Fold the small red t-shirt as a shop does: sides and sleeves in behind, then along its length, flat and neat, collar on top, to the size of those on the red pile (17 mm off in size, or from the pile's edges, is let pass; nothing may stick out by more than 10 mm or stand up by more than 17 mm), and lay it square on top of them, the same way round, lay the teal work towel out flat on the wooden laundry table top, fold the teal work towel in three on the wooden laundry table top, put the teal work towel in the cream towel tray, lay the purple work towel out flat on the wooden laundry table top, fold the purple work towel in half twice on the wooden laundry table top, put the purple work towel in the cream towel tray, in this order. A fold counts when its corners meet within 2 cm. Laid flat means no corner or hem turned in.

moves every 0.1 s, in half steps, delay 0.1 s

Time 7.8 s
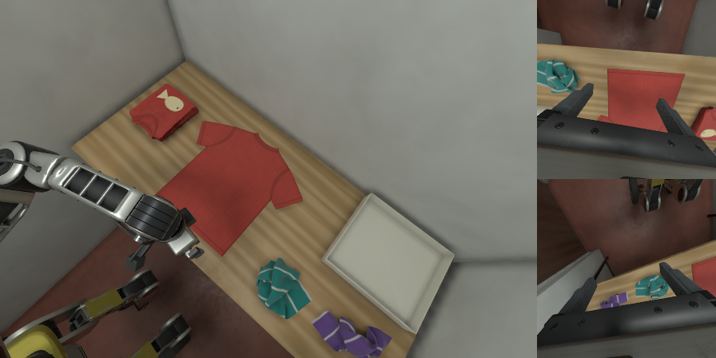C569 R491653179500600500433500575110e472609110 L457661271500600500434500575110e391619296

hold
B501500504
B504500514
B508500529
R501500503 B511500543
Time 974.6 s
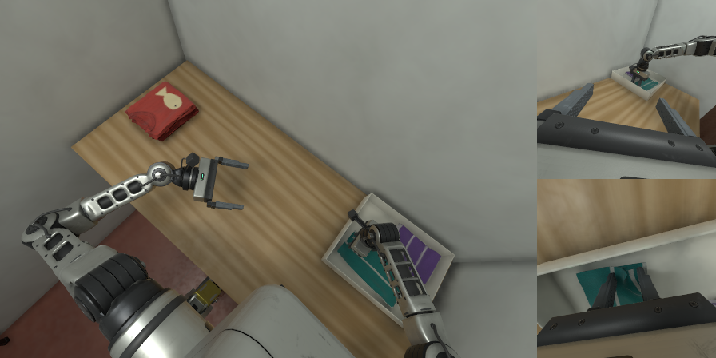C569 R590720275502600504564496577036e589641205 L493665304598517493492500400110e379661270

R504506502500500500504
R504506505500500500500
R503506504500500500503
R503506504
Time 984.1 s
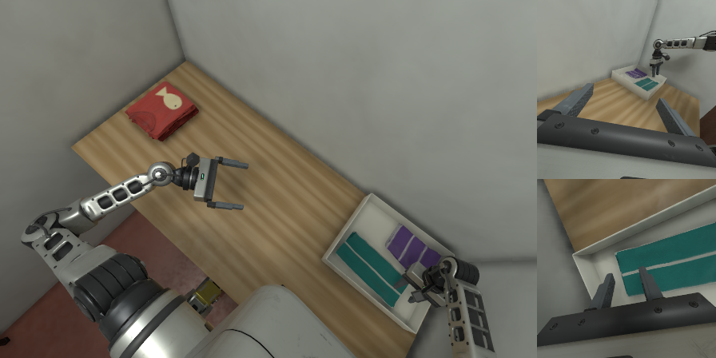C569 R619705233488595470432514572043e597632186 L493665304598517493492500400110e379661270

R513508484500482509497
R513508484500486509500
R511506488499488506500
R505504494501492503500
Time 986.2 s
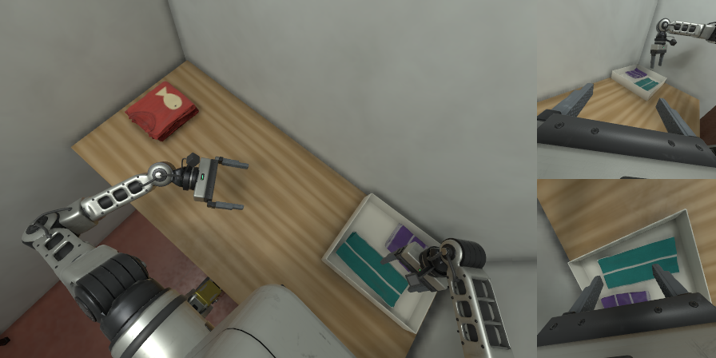C569 R603683247488597479434508575086e597621189 L493665304598517492492500400110e379661270

R435466559508510497506
R435470559508510497500
R436474557506510497505
R439480556506510497500
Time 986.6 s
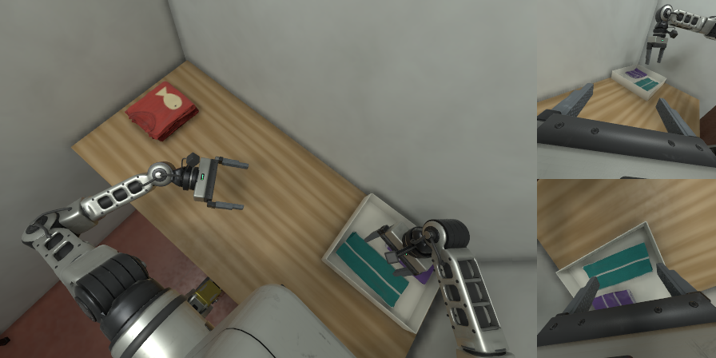C569 R587674261489598487441504581100e594618196 L493665304598517492492500400110e379661270

R440484554506508497503
R444490550505506498500
R449492545505506498500
R457496538505504498500
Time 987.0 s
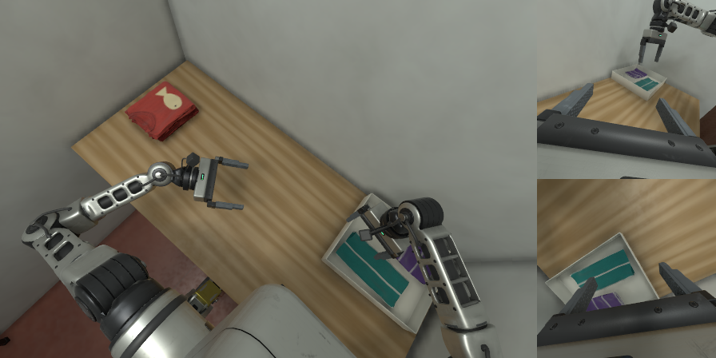C569 R576671271490599491446503584108e590617206 L493665305598517493492500400110e379661270

R465498532505504498500
R479500518
hold
R500500500
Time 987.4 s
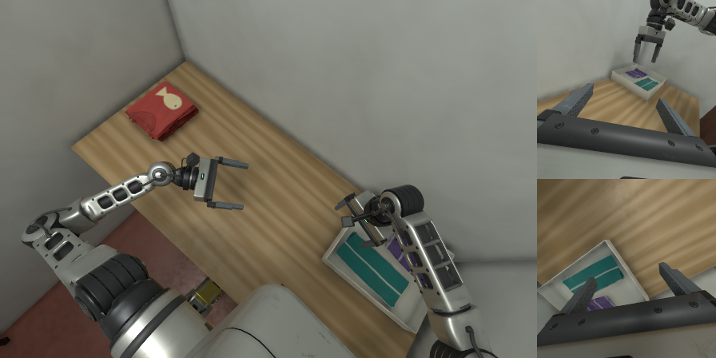C569 R567670279491599495449500586108e587616212 L493665305598517493492500400110e379661270

hold
hold
hold
hold
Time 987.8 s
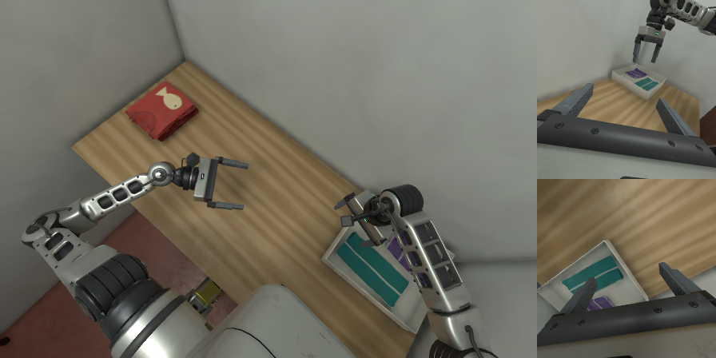C569 R567670279491599495449500586108e587616212 L493665305598517493492500400110e379661270

hold
hold
hold
hold
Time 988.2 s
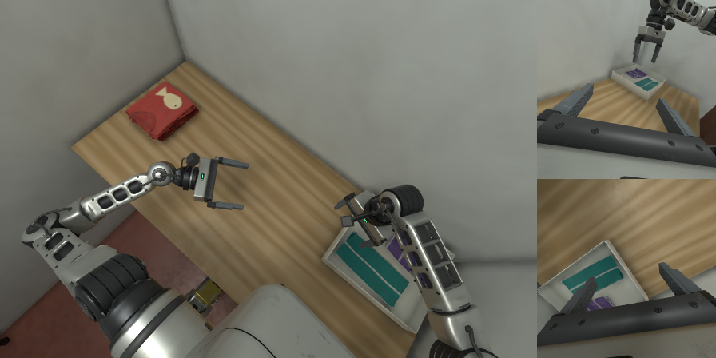C569 R567670279491599495449500586108e587616212 L493665305598517493492500400110e379661270

done
